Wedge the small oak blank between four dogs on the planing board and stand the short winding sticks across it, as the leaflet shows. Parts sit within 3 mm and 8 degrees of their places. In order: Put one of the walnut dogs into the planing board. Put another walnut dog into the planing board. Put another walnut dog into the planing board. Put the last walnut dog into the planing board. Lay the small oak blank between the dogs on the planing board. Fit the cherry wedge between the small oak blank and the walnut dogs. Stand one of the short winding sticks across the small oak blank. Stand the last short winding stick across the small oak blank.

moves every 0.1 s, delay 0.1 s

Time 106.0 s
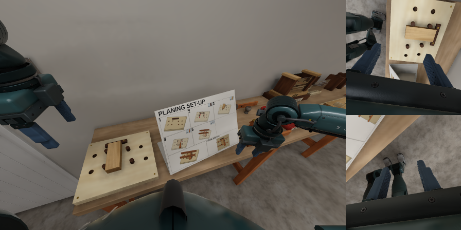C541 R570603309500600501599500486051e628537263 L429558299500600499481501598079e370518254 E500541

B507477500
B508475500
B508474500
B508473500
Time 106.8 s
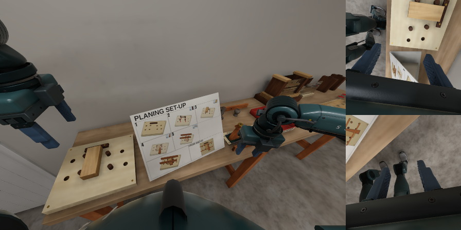C541 R570603309500600501599500486051e627537263 L430558299501600499481501598079e369518254 E500541

B510468500
B510467500
B511466500
B511465500
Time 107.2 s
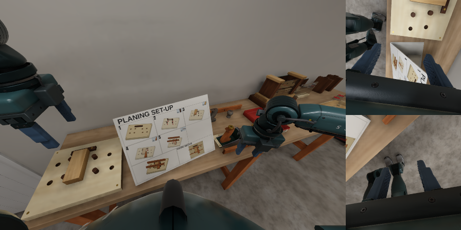C541 R570603309500600501599500486051e627537263 L430558299500600499481501598079e369518254 E500541

B511465500
B511464500
B511463500
B511463500
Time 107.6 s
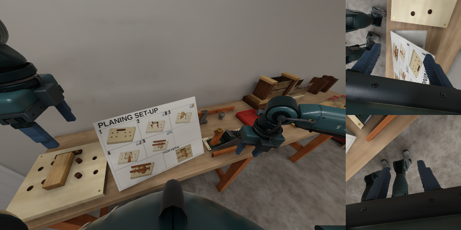C541 R570603309500600501599500486051e627537263 L430558299500600499481501598079e369518254 E500541

B511462499
B512462499
B512461500
B512461501
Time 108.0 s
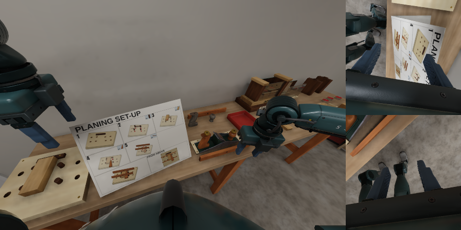C541 R570603309500600501599500486051e627537263 L429558299500600499481501598079e369518254 E500541

B512460500
B512460500
B512459500
B512460500
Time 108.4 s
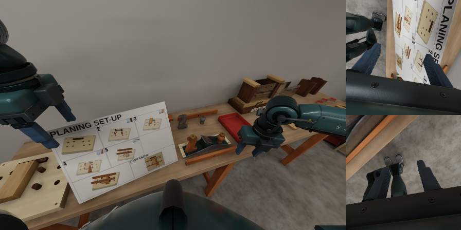C541 R570603309500600501599500486051e627537263 L430558299500600499481501598079e369518254 E500541

B513460500
B513459500
B513459500
B512459500
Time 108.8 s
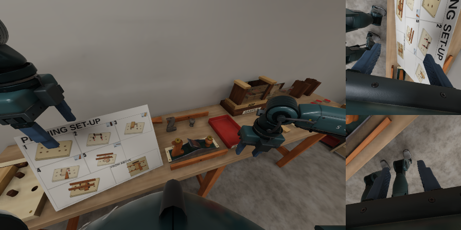C541 R570603309500600501599500486051e627537263 L430558299500600499481501598079e369518253 E500541

B512460500
B512460500
B512460500
B512460500
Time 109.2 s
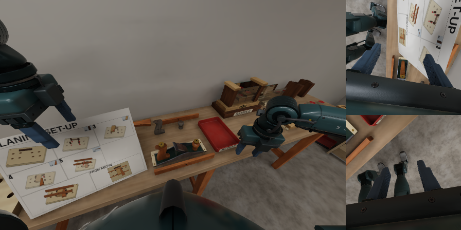C541 R570603309500600501599500486051e627537263 L430558299500600499481501598079e369518254 E500541

B512461499
B512461499
B512461500
B512461501
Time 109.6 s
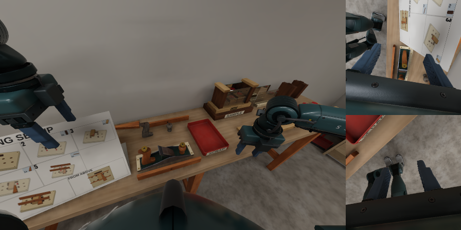C541 R570603309500600501599500486051e627537263 L430558299500600499481501598079e369518254 E500541

B512462500
B511463500
B511464500
B511465500
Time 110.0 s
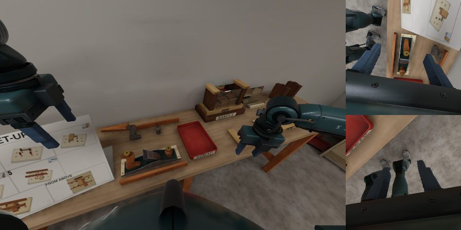C541 R570603309500600501599500486051e627537263 L430558299500600499481501598079e369518254 E500541

B511465500
B510466500
B510466500
B510467500
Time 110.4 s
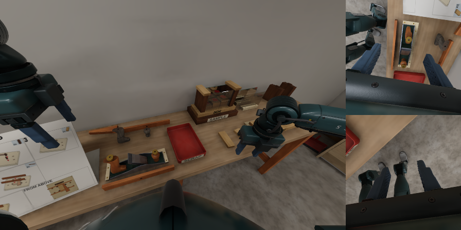C541 R570603309500600501599500486051e627537263 L430558299500600499481501598079e369518254 E500541

B510469500
B509470500
B509471500
B508472500
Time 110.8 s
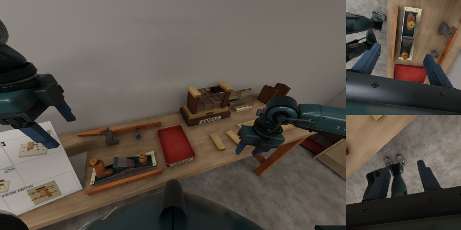C541 R570603309500600501599500486051e627537263 L430558299500600499481501598079e369518254 E500541

B508472500
B508474500
B508475500
B507476499
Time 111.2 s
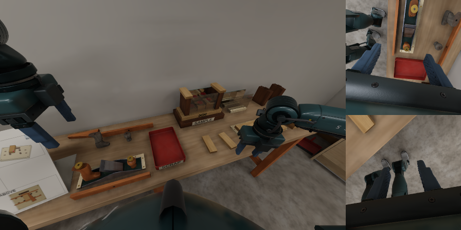C541 R570603309500600501599500486051e627537263 L429558299500600499481501598079e369518254 E500541

B507477500
B507479500
B506480500
B505482500
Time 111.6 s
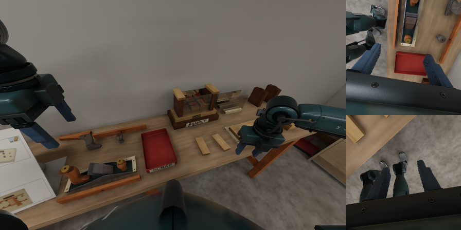C541 R570603309500600501599500486051e628537263 L430558299500600499481501598079e370518254 E500541

B505483500
B505485500
B505486500
B504487500
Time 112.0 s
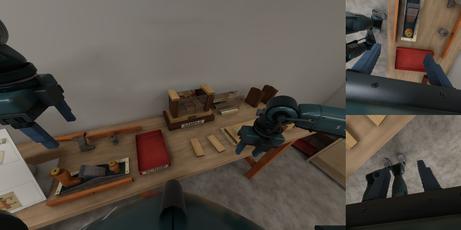C541 R570603309500600501599500486051e628537263 L429558299500600499481501598079e370518254 E500541

B503488500
B503490500
B503492500
B502493500
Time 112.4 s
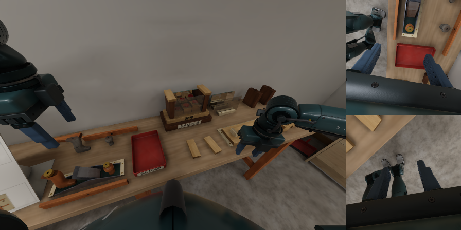C541 R570603309500600501599500486051e628537263 L429558299500600499481501598079e370518254 E500541

B501495500
B501496500
hold
hold
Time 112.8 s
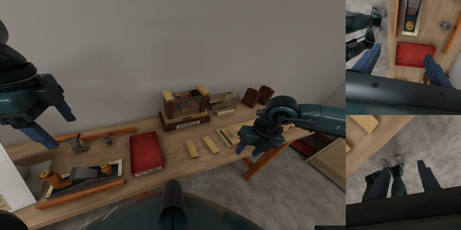C541 R570603309500600501599500486051e629537263 L430558299500600499481501598079e371518254 E500541

hold
hold
hold
hold
R500500500500509500475 L488507504500500500497
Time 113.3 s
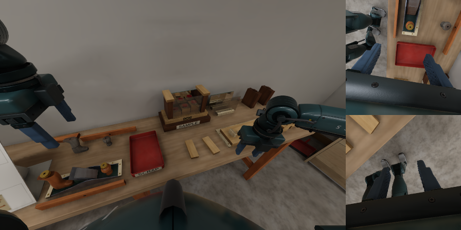C541 R570603309500600501599500486051e629537263 L430558299500600499481501598079e371518254 E500541

R500500500500518500500 L475515508
R499500500500525500500 L464522513
R500500500500530500500 L459525517
R500500500499532501500 L458524521
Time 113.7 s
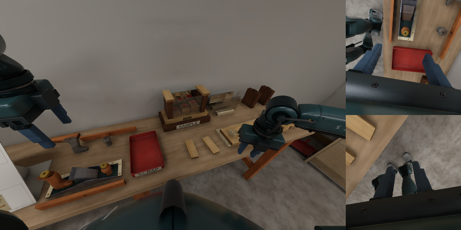C541 R570603309501600501593500463029e629538263 L420564303501600499481501598076e368525250 E500541

R500500500499533501500 L458523524
R500500500500532500500 L460521527
R500500500500532500500 L460521530
R500501500500532501500e500497500 L461519533e503494510
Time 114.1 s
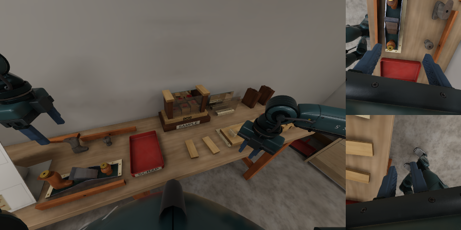C541 R570603309500600500565500424026e629538264 L402574313501600499481501598076e366532248 E500541

R500501500500533501500 L462518535
R500500501500532500500 L463517535
R500500500500532500500 L463518535
R500500500500532500500 L464518535
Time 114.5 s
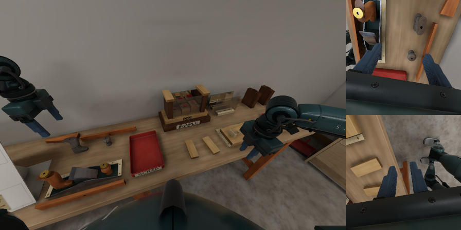C541 R569603309500600500521500402026e629538264 L385583327500600499481501598076e368529254 E500541

R500500500500531501500 L465520535
R500500500500525501500 L467525534501499500500
R500500500500518500500 L470530531
R500500500500509500500 L474537527
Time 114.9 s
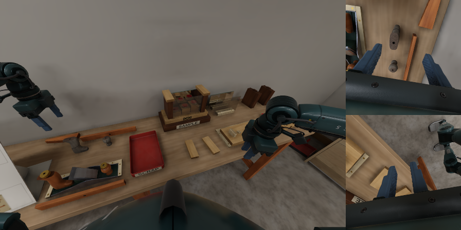C541 R569603309500600500477500403026e629538263 L369592342501600499480501598076e373528267 E500541

L480543522
R500500500499500500500 L488548515
L494550510
R500500500500500500500 L498542505
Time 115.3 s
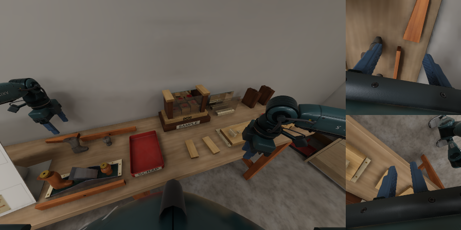C541 R569603309500600500469500405026e629538263 L359611350500600499480501598076e380537281 E500541

L500531502
R500500500 L500516501
hold
L501500501
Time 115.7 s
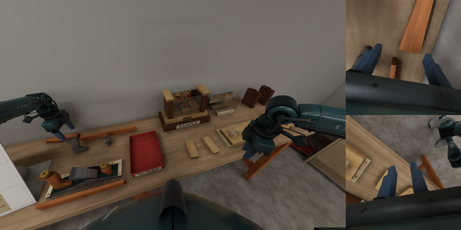C541 R569603309500600500469500405026e629538263 L359625351500600500480500598076e384545285 E500541

hold
L500500500
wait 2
R499500500
hold
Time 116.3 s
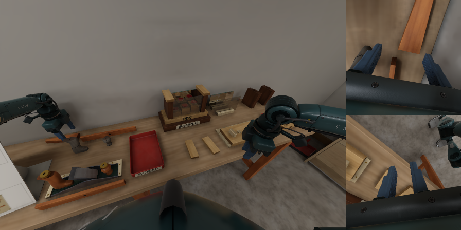C541 R569603309500600500469500405026e629538264 L359625352500600500480500598076e384545285 E500541

hold
hold
L503512504
L505524507500501500500
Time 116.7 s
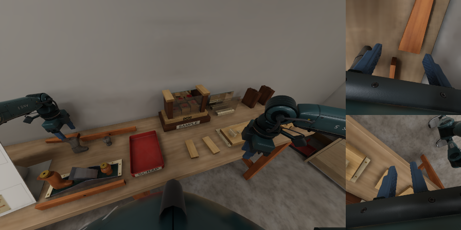C541 R569603309500600500469500405026e629538264 L359625352500600500480500598076e384545285 E500541

L504528506
L501524502
L500514500
hold
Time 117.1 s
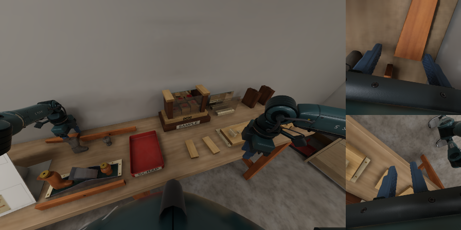C541 R569603309500600500469500405026e629538264 L360636353500600500481500598076e390554290 E500541

hold
L500500500500500501460
L500500500500500501460
L500500500500500500460
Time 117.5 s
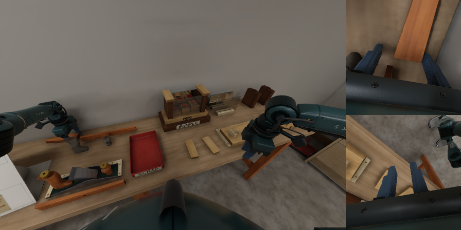C541 R569603309500600500469500405026e629538264 L360637354499600500481500598069e390554290 E500541

L500500500500500500460
L500500500500500500460
L500500500500500500490
L500500500500500500490
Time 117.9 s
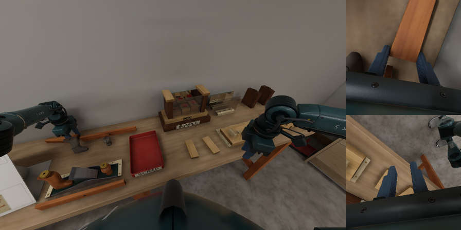C541 R569603309500600500469500405026e629538264 L360637354499600500481500598049e390554290 E500541

L500500500500500500490
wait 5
L500487501
L501472500
L502460497500502500500
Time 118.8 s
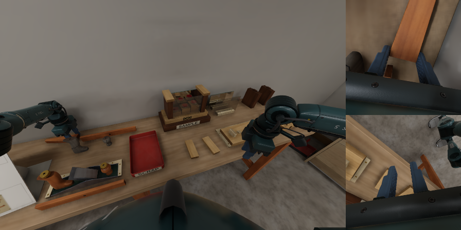C541 R569603309500600500469500405026e629538264 L360635354500600500481500598049e389553290 E500541

L506455495500505500500
L513456489500510500500
L520463484500515500500
L524468481500517499500
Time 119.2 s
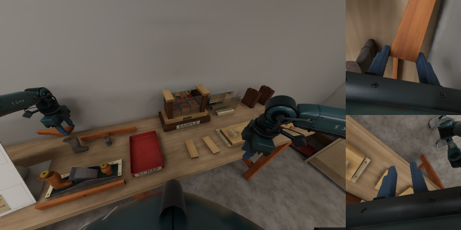C541 R569603309500600500469500405026e629538264 L363616351499600500489499599049e380539281 E500541

L525470481499518499500e487482476
L525471481499518500500
L525471481499518500500
L524471481500518499500
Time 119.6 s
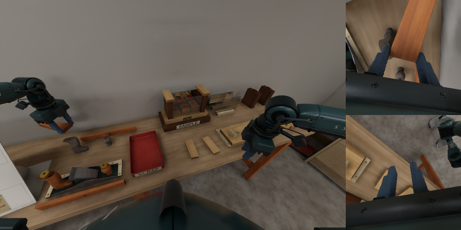C541 R569603309500600500469500405026e629538264 L374602343499600501515499599049e374531269 E500541

L524470481500518499500
L524471481499518500500
L525471481499518500500
L525471481499518500500
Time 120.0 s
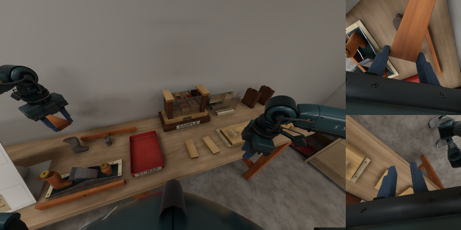C541 R569603309500600500469500405026e629538264 L385589335500600501542499591049e370530260 E500541

L524472481499518500500
L525474480500518500500
L526476480500518499500
L527479479499518499500
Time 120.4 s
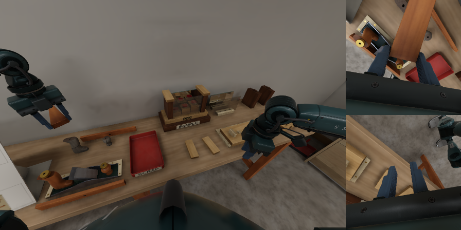C541 R569603309500600500469500405026e629538264 L395577326500600501565500576049e369529255 E500541

L527483479499518500500
L528486479500518500500e500494496
L529489478500518500500
L530492477500518500500
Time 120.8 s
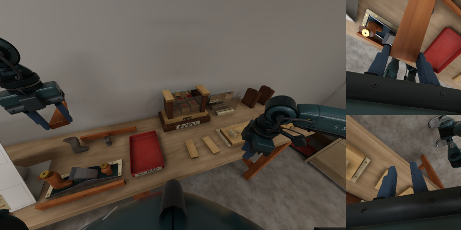C541 R569603309500600500469500405026e629538264 L407569317500600500583500555049e368528253 E500541

L531496476499518499500
L531499476499517499500
L531501477500517500500
L526503480500514500500
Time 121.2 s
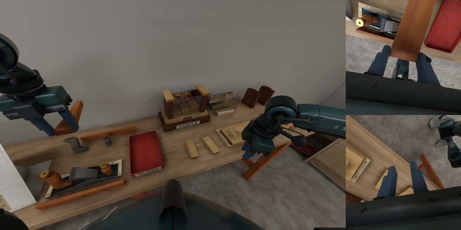C541 R569603309500600500469500405026e629538264 L421567306500600500595500531049e369526253 E500541

L519503485500510500500
L510502492500505499500
hold
hold
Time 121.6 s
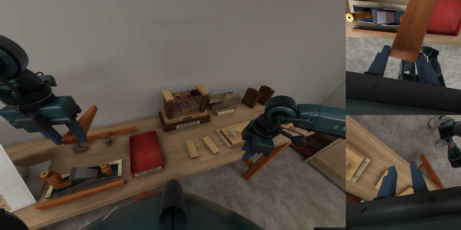C541 R569603309500600500469500405026e629538264 L429568299500600500599500515049e369525255 E500541

hold
hold
B500500501
B500502507
B500505519
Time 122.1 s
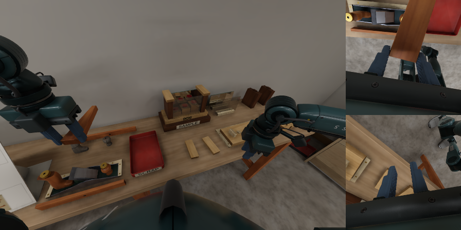C541 R569603309500600500469500405026e629538264 L430568299501600500599499515049e369525255 E500541

B500508533
B500511545
B499514555
B499516564
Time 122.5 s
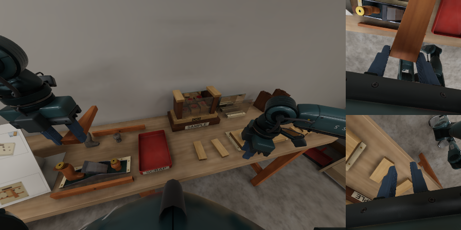C541 R569603309500600500469500405026e629538264 L429568299501600500599499515049e369525255 E500541

B499518569
R500500499 B499519573
B499518573
B499518572
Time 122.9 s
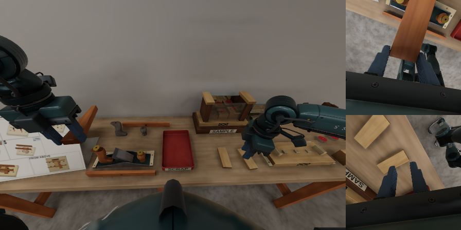C541 R569603309500600500469500405026e629538264 L429568299501600500599499515049e369525255 E500541

B499516567
B499515560
B499513550
B500510539
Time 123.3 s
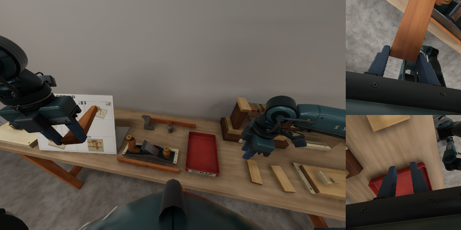C541 R569603309500600500469500405026e629538264 L430568299501600500599499515049e369525255 E500541

B500506527
B500503514
B500502503
B501504499
